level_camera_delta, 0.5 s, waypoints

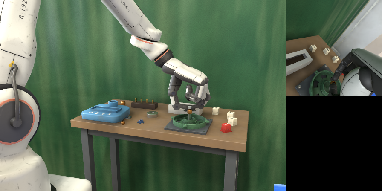R 154 264 826, 5 100 0, 100 -5 -7, 2, tips 25 48 155, 26 79 158, 9 64 89, -14 61 79, -31 60 72. Camera 315, -1 24 97, 100 3 0

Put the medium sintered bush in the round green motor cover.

R498505499500500500498t504530483i507472480m500500500r500500501l500499500
